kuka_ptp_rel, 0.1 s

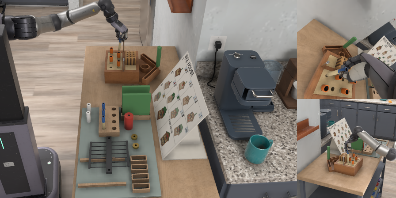R joints 64 18 -106 101 109 -88 12, 226 -607 1002, 13 8 -99, -51 -85 -14, 4, tips 13 31 104, 20 48 105, 6 48 105, -8 36 47. Torso joints 799. Base. Camera -1289 -403 1897, 74 -19 -65, -19 -98 6

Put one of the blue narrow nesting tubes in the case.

PTP_REL {A1 -0.05, A2 -0.07, A3 0.21, A4 -0.07, A5 0.06, A6 0.22, A7 0.08}
GRIP(0.0)
